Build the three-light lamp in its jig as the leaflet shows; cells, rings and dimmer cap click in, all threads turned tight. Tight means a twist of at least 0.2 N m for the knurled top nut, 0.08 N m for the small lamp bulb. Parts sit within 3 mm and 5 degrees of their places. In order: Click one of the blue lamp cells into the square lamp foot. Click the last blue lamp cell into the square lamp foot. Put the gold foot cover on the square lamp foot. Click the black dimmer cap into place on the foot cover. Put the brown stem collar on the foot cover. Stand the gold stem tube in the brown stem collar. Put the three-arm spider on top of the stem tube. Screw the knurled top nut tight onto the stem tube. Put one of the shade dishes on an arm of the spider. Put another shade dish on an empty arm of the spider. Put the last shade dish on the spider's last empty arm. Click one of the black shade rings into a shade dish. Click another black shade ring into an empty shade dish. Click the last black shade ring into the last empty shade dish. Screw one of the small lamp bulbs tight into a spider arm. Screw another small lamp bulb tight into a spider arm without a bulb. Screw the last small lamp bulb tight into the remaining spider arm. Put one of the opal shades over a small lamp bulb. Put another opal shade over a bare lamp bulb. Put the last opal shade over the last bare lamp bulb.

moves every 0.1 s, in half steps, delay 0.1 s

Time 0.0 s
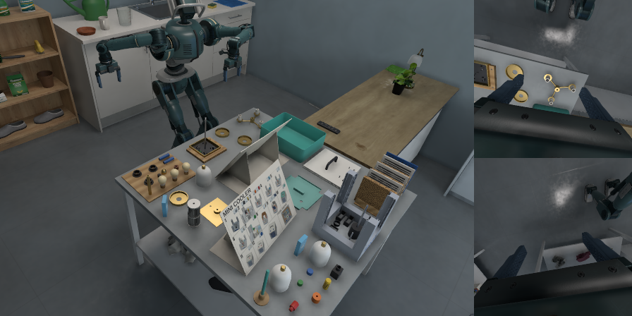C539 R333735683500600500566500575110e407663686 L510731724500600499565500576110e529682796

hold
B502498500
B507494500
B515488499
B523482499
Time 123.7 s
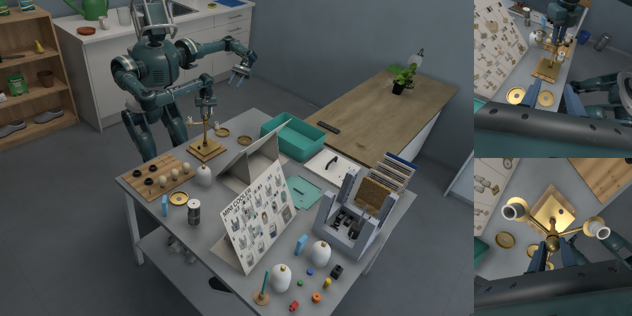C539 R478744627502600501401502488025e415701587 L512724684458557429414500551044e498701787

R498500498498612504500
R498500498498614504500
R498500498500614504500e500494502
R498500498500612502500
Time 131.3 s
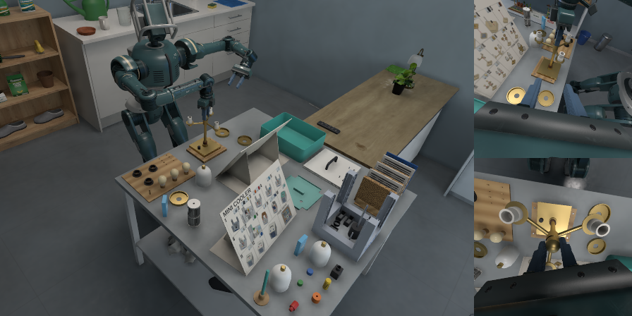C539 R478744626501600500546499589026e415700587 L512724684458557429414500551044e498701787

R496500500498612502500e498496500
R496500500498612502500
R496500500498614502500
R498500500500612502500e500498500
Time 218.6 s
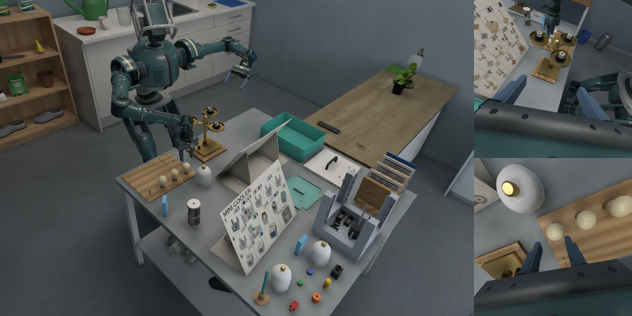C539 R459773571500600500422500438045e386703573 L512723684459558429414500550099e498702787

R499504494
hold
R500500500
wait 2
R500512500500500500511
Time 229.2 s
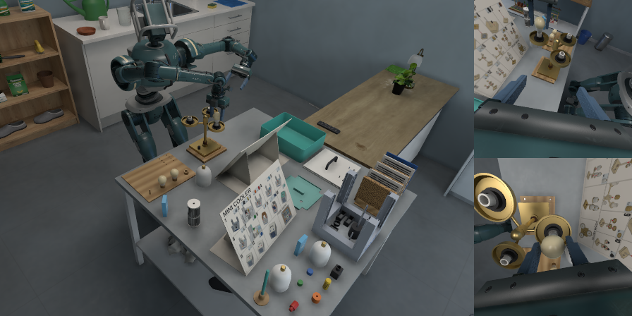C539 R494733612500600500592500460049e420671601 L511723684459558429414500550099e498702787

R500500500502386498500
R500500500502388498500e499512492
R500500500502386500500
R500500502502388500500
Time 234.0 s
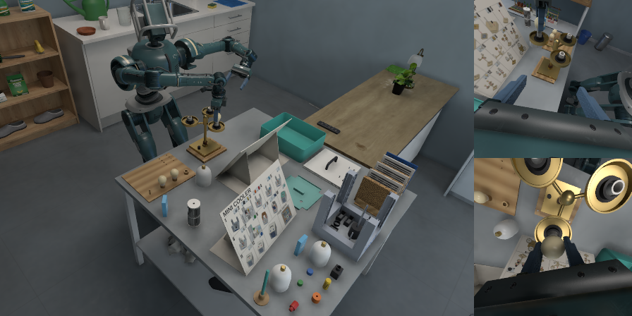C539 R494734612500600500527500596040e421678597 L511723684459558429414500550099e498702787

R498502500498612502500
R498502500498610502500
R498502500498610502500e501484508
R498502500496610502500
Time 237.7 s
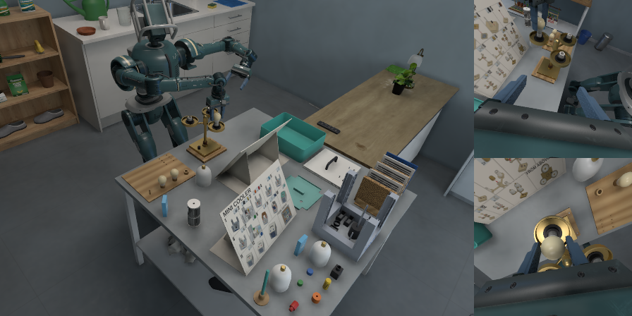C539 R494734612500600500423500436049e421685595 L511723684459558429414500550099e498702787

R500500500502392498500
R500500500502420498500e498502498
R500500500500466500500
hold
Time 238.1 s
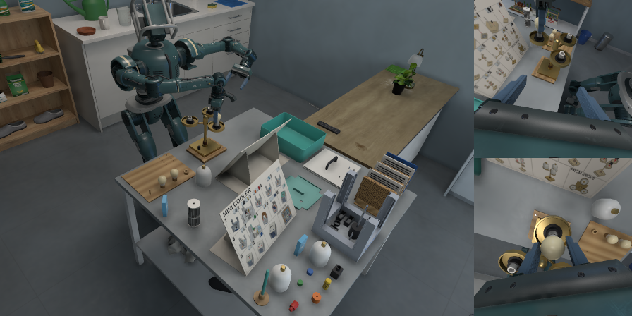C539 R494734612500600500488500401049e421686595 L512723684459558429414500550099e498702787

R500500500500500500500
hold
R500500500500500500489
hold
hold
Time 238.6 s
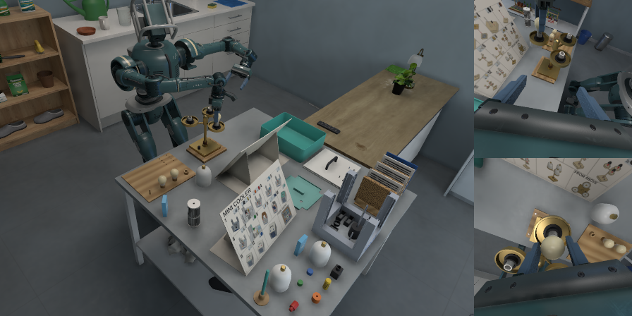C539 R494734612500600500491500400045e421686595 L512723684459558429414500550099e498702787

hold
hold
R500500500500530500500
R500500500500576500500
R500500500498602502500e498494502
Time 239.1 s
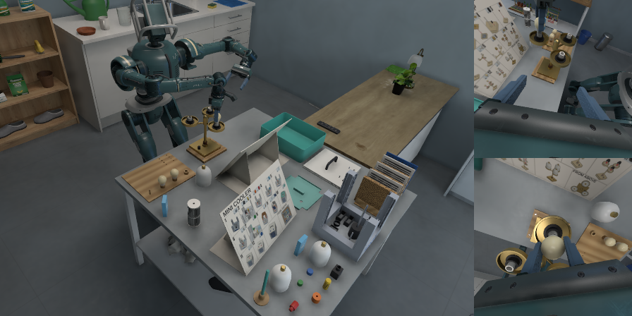C539 R494734612500600500482500402040e421686595 L512723684459558429414500550099e498702787

R500500500498608502500
R500500500498608502500e496490502
R500502500498610500500
R500502500498612502500
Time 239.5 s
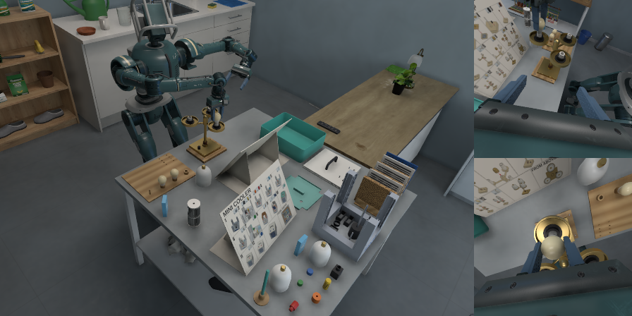C539 R494734612500600500417500445040e421685595 L511723684459558429414500550099e498702787

R500502500498610502500e500488504
R500502500498610502500
R500500500498610502500
R500500500498610502500e500490504
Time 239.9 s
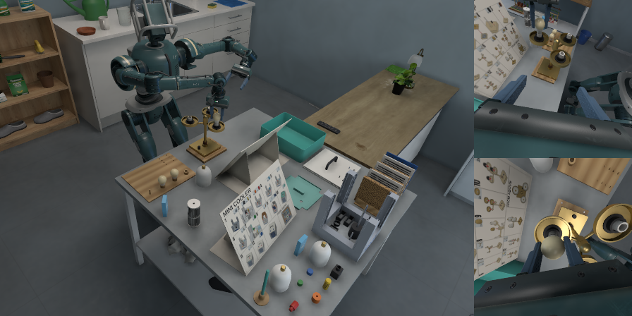C539 R494734612500600500403500526040e421683596 L511723684459558429414500550099e498702787

R500502500498610502500
R500502500498610502500e498490504
R500502500498610500500
R500502500498610500500e500486504
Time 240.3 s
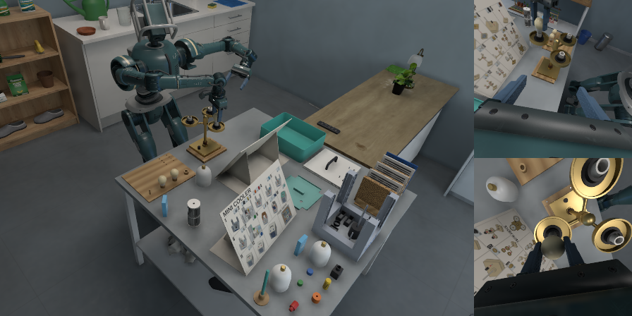C539 R494734612500600500446500584040e421681596 L511723684459558429414500550099e498702787

R500502500498610502500
R500502500498610502500
R500502500498610502500e499486506
R500502498498610502500
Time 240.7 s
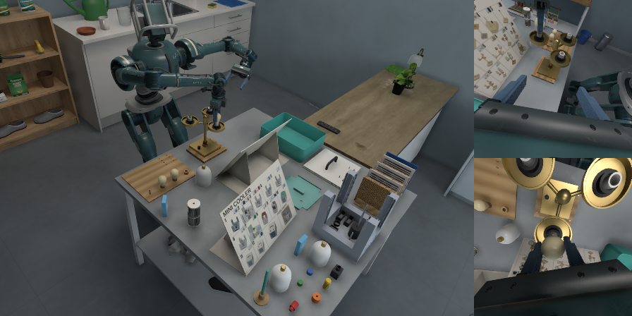C539 R494734612500600500537500593041e421678597 L511723684459558429414500550099e498702787

R500502498496610502500
R500500498496610502500e501482510
R500500498498610502500
R500502500498610502500
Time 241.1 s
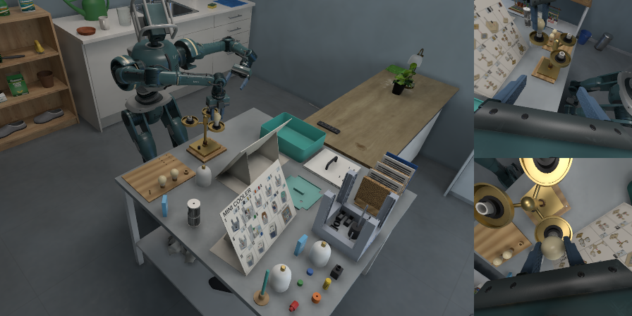C539 R494735612500600500594500534041e421675599 L511723684459558429414500550099e498702787

R500502498496612502500e499484510
R498500498498582502500
R498500500498536500500
hold
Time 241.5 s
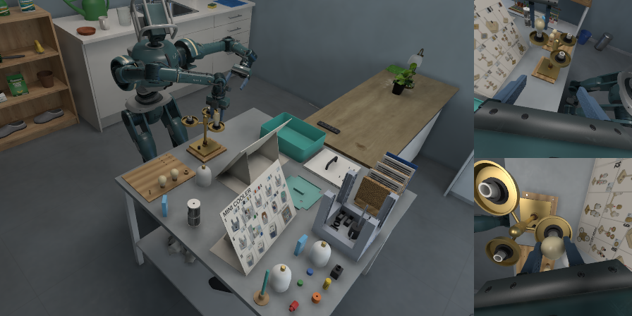C539 R494735612500600500592500460040e421672600 L512723684459558429414500550099e498702787

hold
R500500500500498500508
hold
R500500500
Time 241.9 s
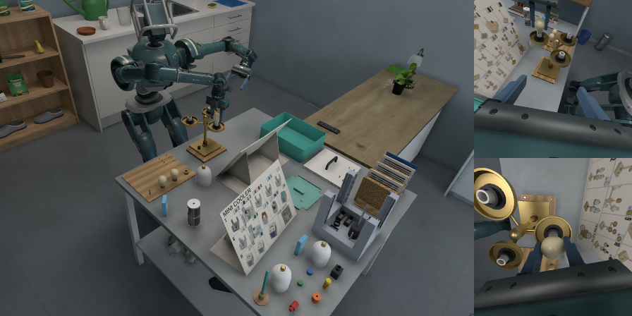C539 R494735612500600500590500457044e420672600 L512723684459558429414500550099e498702787

hold
hold
R500500500502470500500
R500500500502426500500e500508496
R500500498502398500500
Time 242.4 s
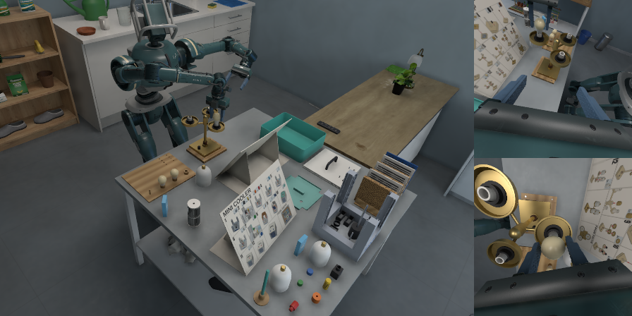C539 R494735612500600500594500466048e420673600 L511723684459558429414500550099e498702787

R500500500502392500500
R500500500502390500500e501514494
R500500500502388498500
R500500500502388498500
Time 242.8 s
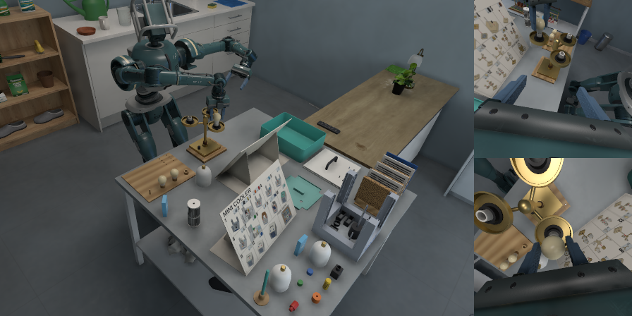C539 R494735612500600500594500533048e421676598 L512723684459558429414500550099e498702787

R500502500502390500500e500512496
R500500500502390500500
R500500502502390500500
R500500500502390498500e500508496
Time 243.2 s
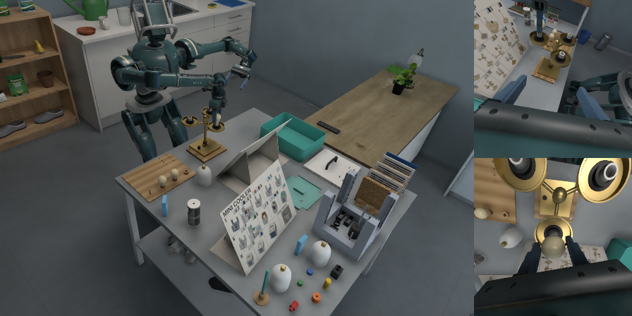C539 R494735612500600500527500596048e421679597 L512723684459558429414500550099e498702787

R500500500502390498500
R500500500502390500500
R500500500500390500500e500510498
R502500500502390498500
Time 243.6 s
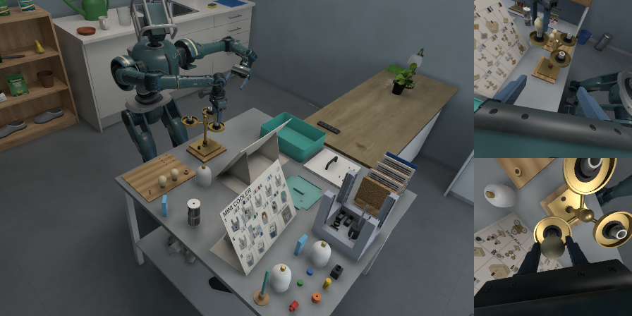C539 R494735612500600500446500584048e421682596 L511723684459558429414500550099e498702787

R500500500502390498500e502504498
R500500500502388500500
R500498500502388500500
R500500500502390498500e502506498
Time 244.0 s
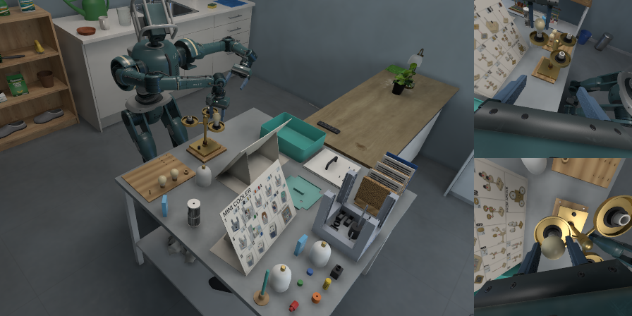C539 R494735612500600500401500516048e421683596 L512723684459558429414500550099e498702787

R500502500502390498500
R500500500502390498500
R500500500502390500500e498510498
R500500500500390500500
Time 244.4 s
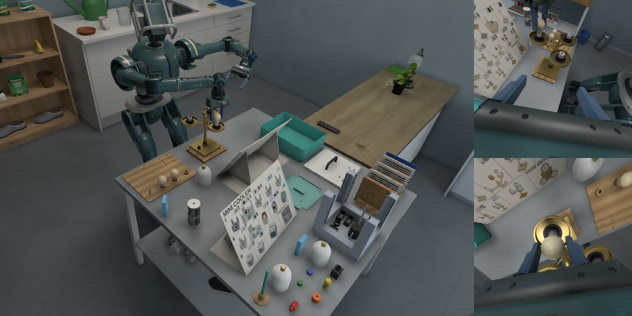C539 R494735612500600500423500436048e421685595 L511723684459558429414500550099e498702787

R500500502502390498500e498504498
R500500502502418498500
R500500498500466500500
R500500500500492500500
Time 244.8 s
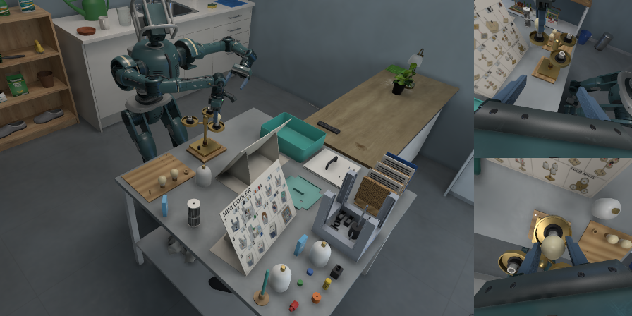C539 R494735612500600500483500401048e421686595 L512723684459558429414500550099e498702787

hold
R500500500500500500489
hold
hold
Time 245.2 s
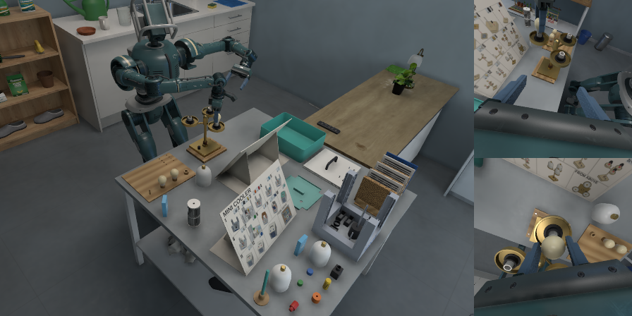C539 R494735612500600500491500400047e421686595 L511723684459558429414500550099e498702787

hold
hold
R500500500500528500500
R500502500498572500500
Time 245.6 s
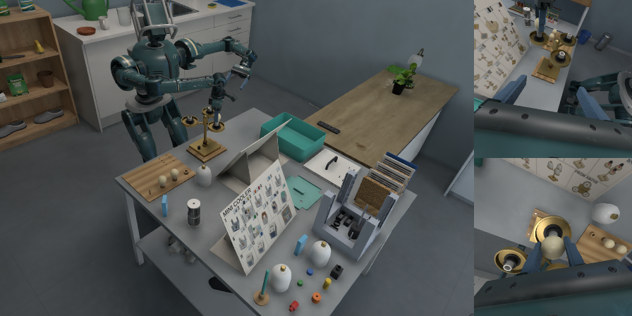C539 R494735612500600500488500401041e421686595 L512723684459558429414500550099e498702787

R500502500498598502500e498494502
R500502500498606502500
R500502500498606502500e502488504
R500502500498606502500
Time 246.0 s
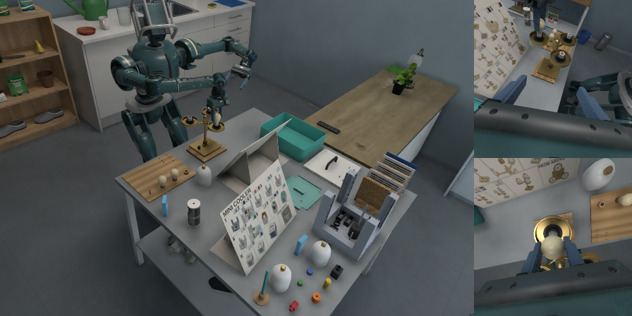C539 R494735612500600501425501434041e421686595 L511723684459558429414500550099e498702787

R500502500496606502500
R500502500498606502500e502490504
R500502500498608502500
R500502500498608502500
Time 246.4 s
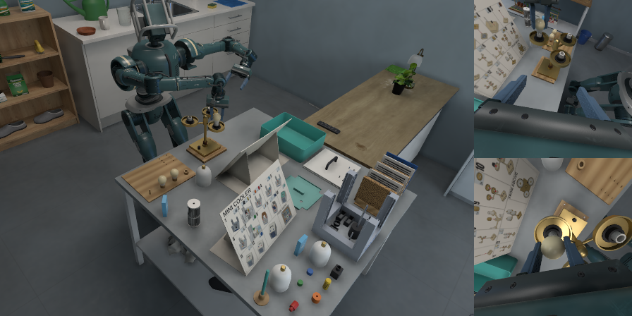C539 R494735612501600500400501509041e421684595 L511723684459558429414500550099e498702787

R500502500498606502500e502490504
R500502500500606502500
R500502500500604502500
R500502500498604502500e501488506
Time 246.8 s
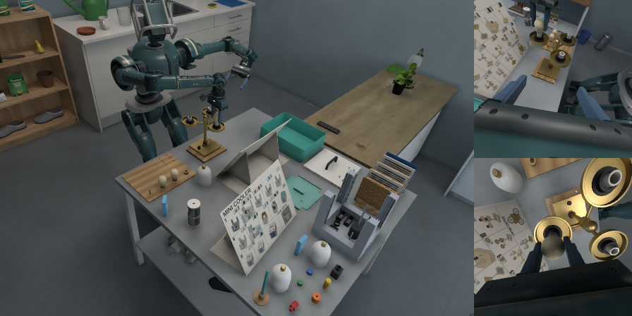C539 R494735612501600500439500579041e421682596 L511723684459558429414500550099e498702787

R500502500498606502500
R500502500498608500500
R500502500498606500500e500488504
R500502500498606502500
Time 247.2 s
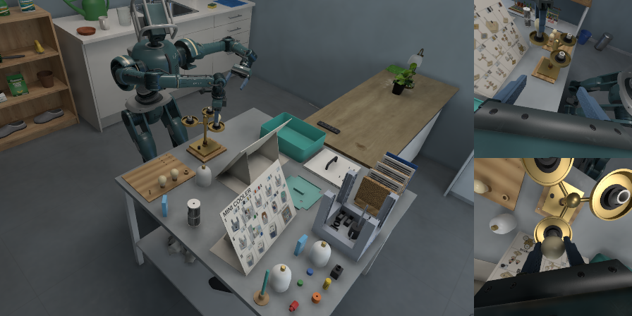C539 R494735612500600500516500599041e421680597 L511723684459558429414500550099e498702787

R500502500498604502500
R500502500498606502500e497486506
R500500500498578500506
R500500500498536500500
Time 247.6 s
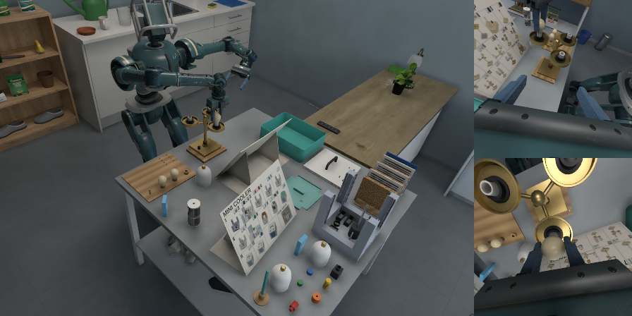C539 R494735612500600500575500566041e421677598 L512723684459558429414500550099e498702787

hold
hold
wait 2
R500500500500500500515
hold
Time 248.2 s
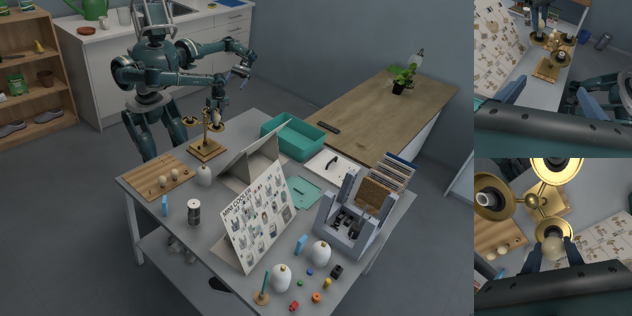C539 R494735612500600500585500553041e421676598 L512723684459558429414500550099e498702787

R500496500
R500488500
R500470500
R497454496500498500500
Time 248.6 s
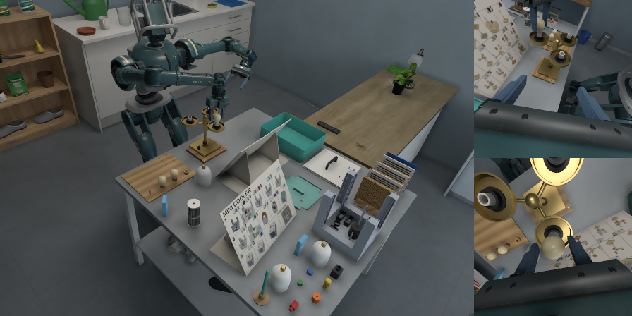C539 R494734612500600500585500553056e421676598 L512723684459558429414500550099e498702787

R477450473500484500500
R456454444500468500500e452476466
R440472426502452500500e437486452
R433492422502440500500e430502445
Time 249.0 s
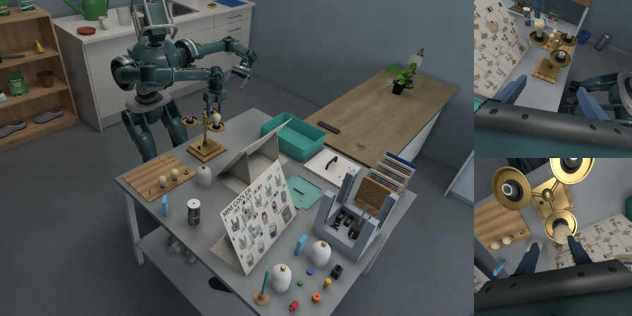C539 R489724606500600499577500564056e415671595 L512723684459558429414500551099e498702787

R433506420502432500500e430512447
R433514420502426500500
R438532428502424500500
R447552437500424500500
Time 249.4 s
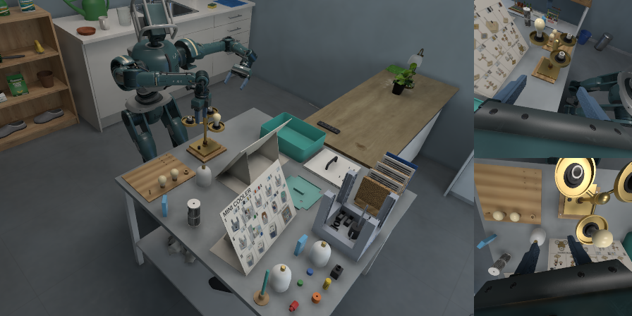C539 R473724588501600500536500593056e399674583 L512723684459558429414500550099e498702787

R456566446500424500500e455536471
R459576453502422500500e461538475
R463578457502424500500e464540480
R463582457500424500500e466544482
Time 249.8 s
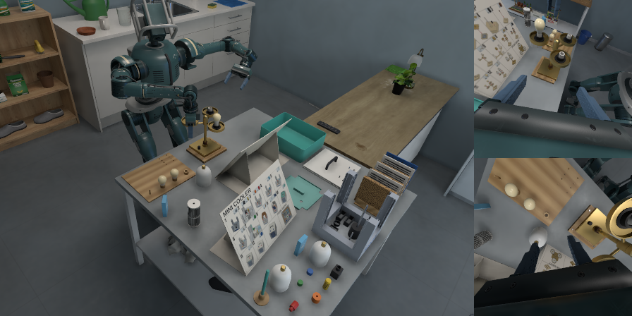C539 R463738576500600500478500598056e388682576 L512723684459558429414500550099e498702787

R461584455500424500500e466546484
R461586455502426498500e469544486
R461586453502432498500e469538490
R461586455500438500500
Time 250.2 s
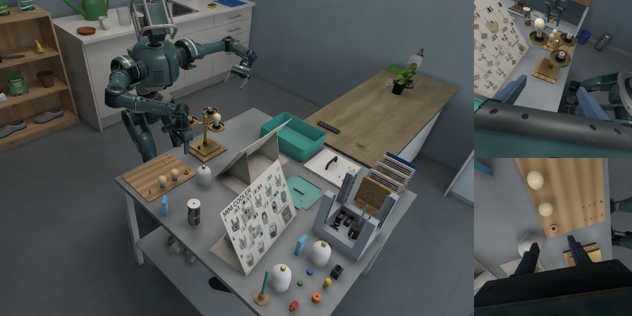C539 R454757566500600500429500570056e381692572 L512723684459558429414500550099e498702787

R468570464500452500500
R477548473500470498500
R486528484500482498500
R493516493500492500500
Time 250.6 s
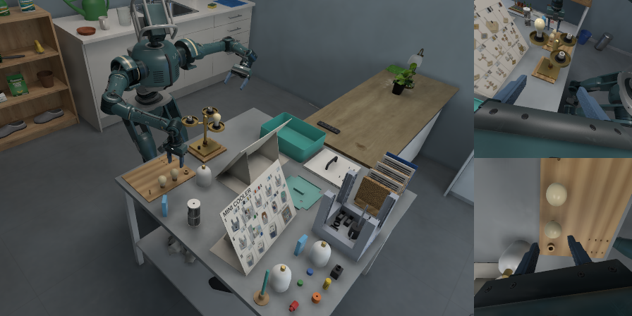C539 R447772557500600500408500540056e376699571 L512723684459558429414500550099e498702787

R498506496
R500502498500498500500
R500500500
hold
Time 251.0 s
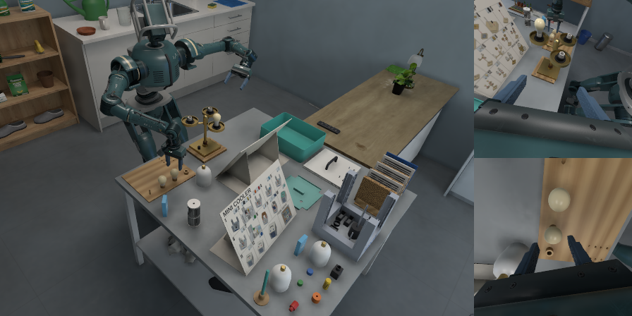C539 R446774556500600500407500536056e376700571 L512723684459558429414500550099e498702787

hold
R500514500
R500528500
R500540500
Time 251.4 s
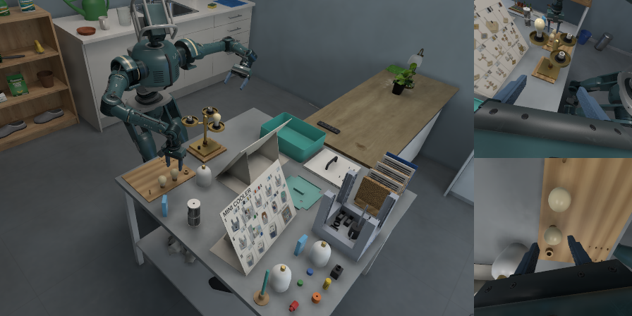C539 R446777556500600501406500535056e376701571 L511723684459558429414500550099e498702787

R502546500
R500540502e512514501
R500528500e510506501
R500518500498502500500
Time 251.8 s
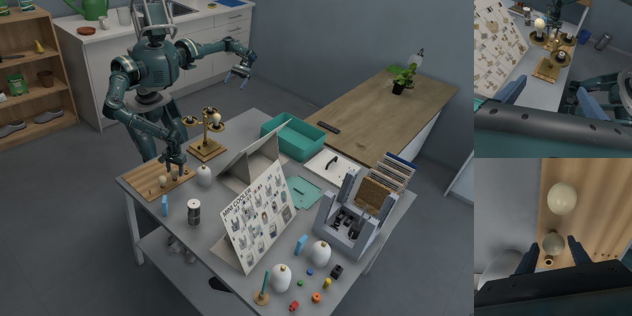C539 R446785556500600500406500535056e378705571 L512723684459558429414500550099e498702787

R500510500
R500504500500500500500
hold
hold
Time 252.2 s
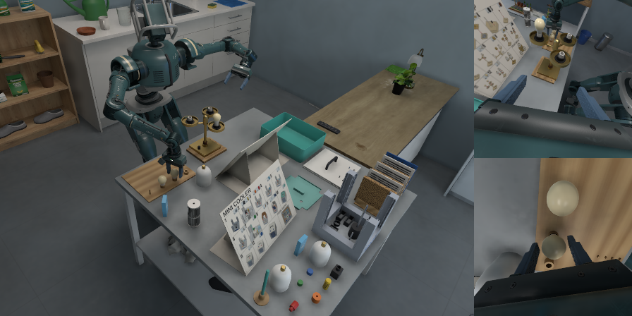C539 R446787556500600500407500536056e379705571 L512723684459558429414500550099e498702787

hold
R500500500500500500460
R500500500500500500460
R500500500500500500460
R500500500500500500460
R500500500500500500490
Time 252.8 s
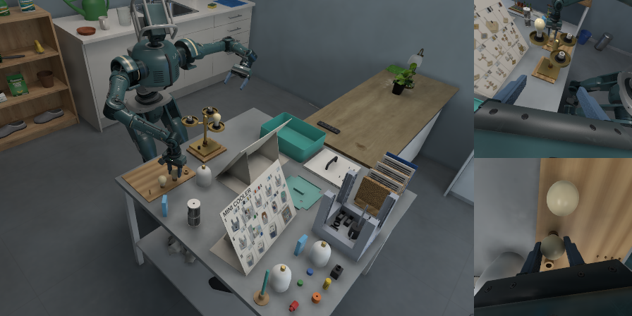C539 R446787556500600500407500536041e379706571 L512723684459558429414500550099e498702787

R500500500500500500490
R500492500500500500490
R500480500
R502460504500496500500
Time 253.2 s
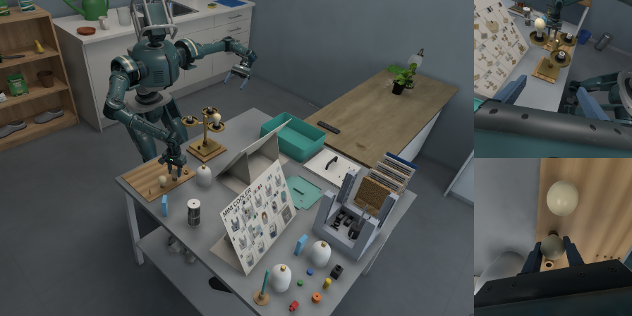C539 R446786556500600500407500536040e378705571 L512723684459558429414500550099e498702787

R507442513500490500500
R513430530500478500500
R520424551500464500500
R525422563500452500500e510458503
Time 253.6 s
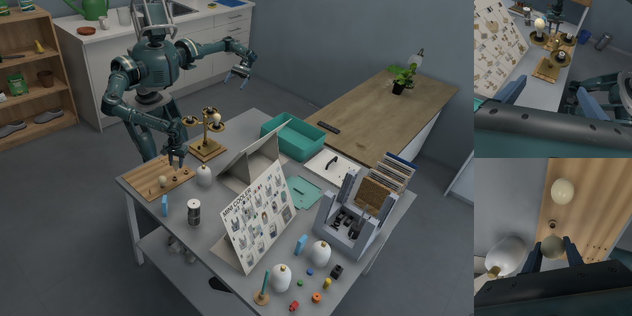C539 R448773561500600500403500524040e377700571 L512723684459558429414500550099e498702787

R528422568502446500500
R528422568502442500500
R526422568502438500500
R526422568502436500500
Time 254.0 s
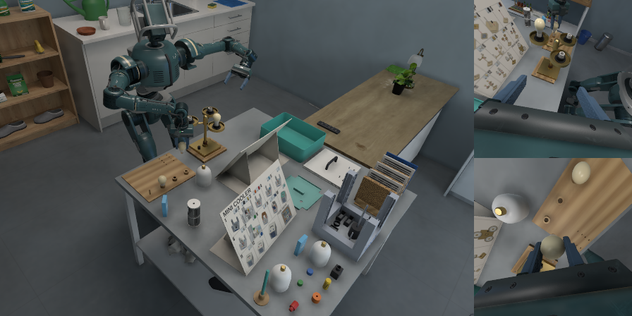C539 R454755576500600500402500481040e380692572 L512723684459558429414500550099e498702787

R526422568500432500500e535460514
R528422568500430500500
R528424568502432500500
R528432572502432500500
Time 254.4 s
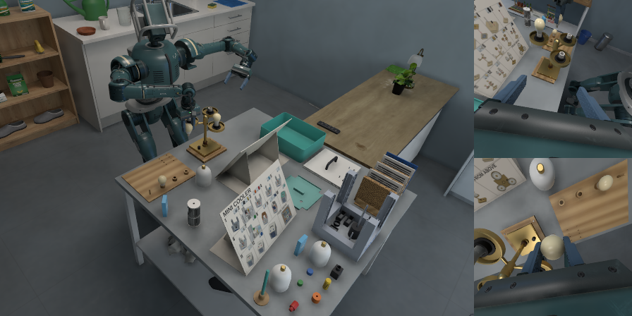C539 R461738592500600499425500434040e387684575 L512723684459558429414500550099e498702787

R533444580502430500500
R536460589502430500500e559478531
R539478595502434500500e562482536
R539492597502436500500e566492538
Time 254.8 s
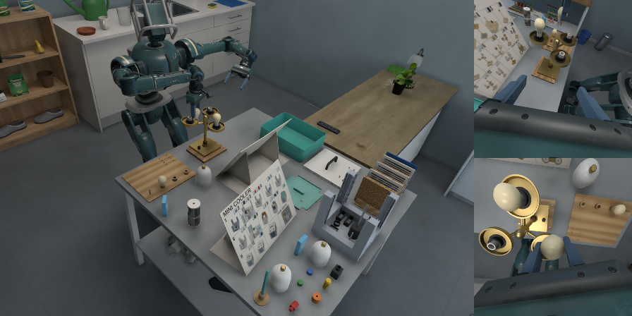C539 R468727610500600500469500405040e398679580 L512724684459558430414500550099e498702787

R539500597500440500500e567500542
R539500599500444498500e569502548
R538500601502446498500e566500554
R534500587502456498500e554498551
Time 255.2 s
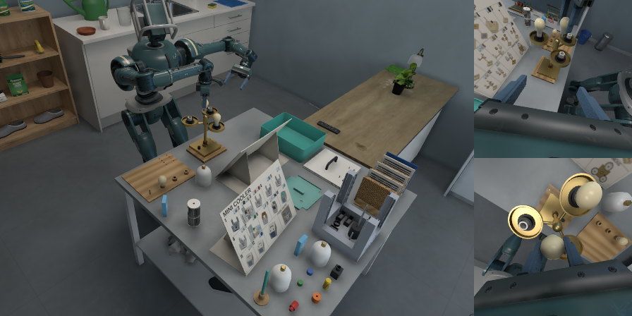C539 R477726633500600499514499401040e413678590 L512723684459558430414500550099e498702787

R526500566502470500500
R519500545502482500500
R511500525500490498500
R505500513
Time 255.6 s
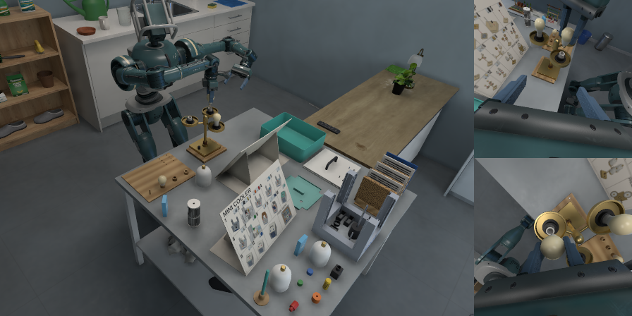C539 R482726646500600500535500406040e423678600 L512723684459558429414500550099e498702787

hold
R500500500500500500500
hold
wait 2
R502512500
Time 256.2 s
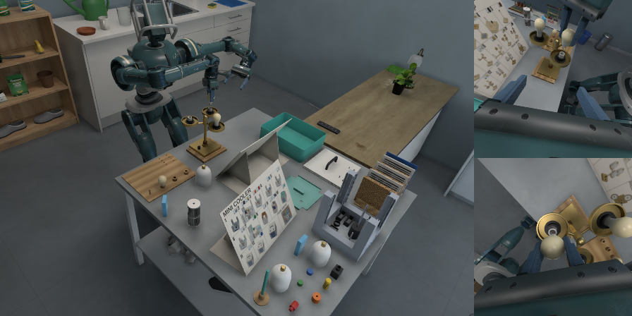C539 R483726647500600500536500407040e424678601 L512723684459558429414500550099e498702787

R502522500
R500520502
R500514502
R500512500
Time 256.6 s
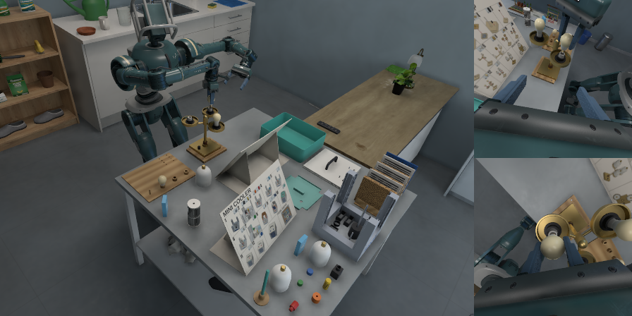C539 R483730647500600500536500407040e424680601 L512723684459558429414500550099e498702787

R500514500
R500514498
R500514500
hold
